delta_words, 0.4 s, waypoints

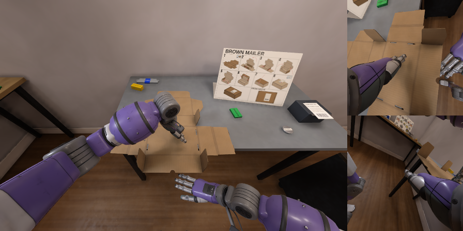R 100 629 94, -8 100 4, -89 -9 44, 28, tips 55 104 74, 26 142 100, 4 152 105, -18 145 97. L -30 496 259, -41 82 -39, -59 -57 -58, 29, tips 55 -104 75, 27 -143 97, 4 -153 102, -18 -145 97. Base. Head 0 49. Camera 1370, 0 75 66, 100 0 0

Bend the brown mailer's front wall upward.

R right 1 up 28 away 13 tipaway 0 open 1i501503496m500503495 L left 2 down 7 near 2 tipnear 3 tipleft 2 close 1t500500500i500500500m499503503
